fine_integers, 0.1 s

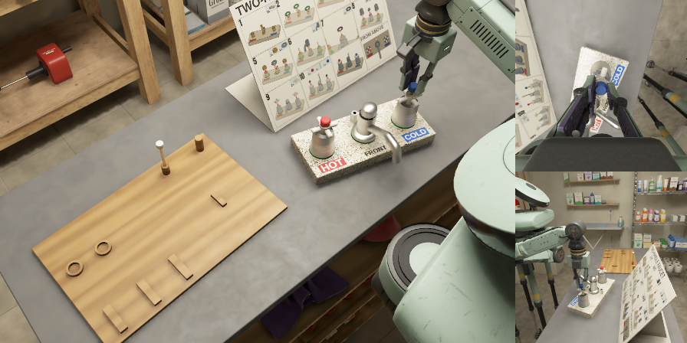R 475 -393 149, 0 0 -100, -99 13 0, 19. Base. Camera 172 435 943, 40 -44 -80, -75 -66 -1
47490,-39295,14859,20656,-23658,-24,1856,0,0,0

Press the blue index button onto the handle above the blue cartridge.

47487,-39305,13773,20660,-23657,-26,1071,-6,-10,0
